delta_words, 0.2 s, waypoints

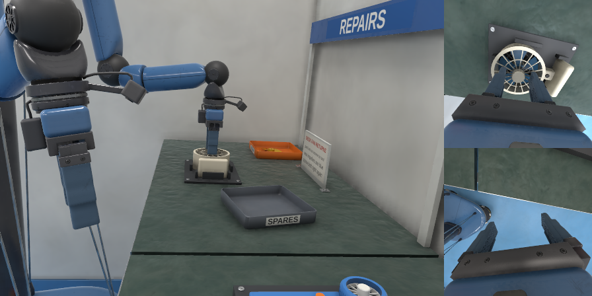R -167 188 425, 17 98 -5, 45 -12 -89, 94. L -15 263 1072, 0 100 1, 11 1 -99, 50. Base. Camera 335, 2 24 97, 100 -7 0

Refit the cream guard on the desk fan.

R right 0 L left 9 up 45 away 1 tipright 5 open 9 B500500500
